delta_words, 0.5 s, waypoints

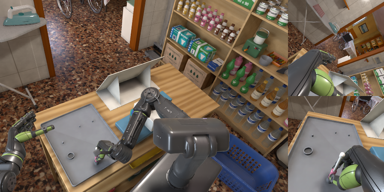R -83 984 521, -37 92 -12, -30 1 95, 1, tips 15 36 124, 16 58 125, 6 44 70, -10 40 62, -21 40 56. L -261 628 447, 60 0 80, 78 -25 -58, 96, tips 15 12 123, 21 -106 124, 4 -106 125, -13 -107 122, -28 -104 102. Base. Camera 1060, 11 71 70, 99 -15 0

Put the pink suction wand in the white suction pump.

R left 1 up 47 close 1t502517494i502484494m500500496r500500496l500500497 L right 0 B500500500
